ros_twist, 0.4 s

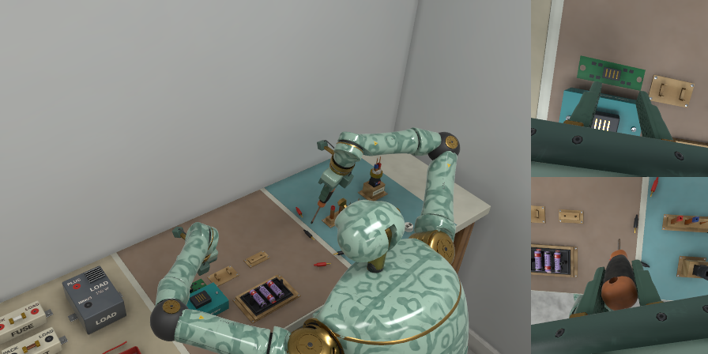R 453 -231 276, 29 1 -96, 14 -99 4, 33. L 608 166 96, 33 -5 -94, -15 -99 1, 46. Base. Camera -365 853 1373, 56 -56 -61, -70 -72 2

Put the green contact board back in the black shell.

right_twist: {linear: {x: 0.000, y: 0.000, z: 0.000}, angular: {x: 0.00, y: 0.00, z: 0.00}}
right_gripper: {position: 0.000}
left_twist: {linear: {x: 0.028, y: 0.027, z: -0.054}, angular: {x: 0.00, y: -0.02, z: 0.02}}
left_gripper: {position: 0.046}
cmd_vel: {linear: {x: 0.000, y: 0.000}, angular: {z: 0.000}}
